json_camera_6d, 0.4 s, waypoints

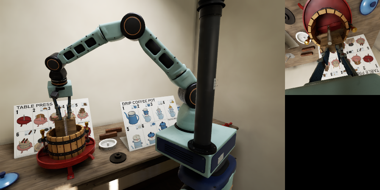R -402 101 758, -15 85 50, -89 11 -45, 27. Base. Camera 481, -1 -98 -19
{"arm": {"position": [-0.402, 0.101, 0.758], "rotation": [0.438, 0.509, -0.741, -0.887, 0.110, -0.449], "gripper": 0.027}, "base": [0.000, 0.000, 0.000]}

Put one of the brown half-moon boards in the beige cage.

{"arm": {"position": [-0.401, 0.139, 0.766], "rotation": [0.439, 0.509, -0.740, -0.886, 0.110, -0.450], "gripper": 0.000}, "base": [0.000, 0.000, 0.000]}
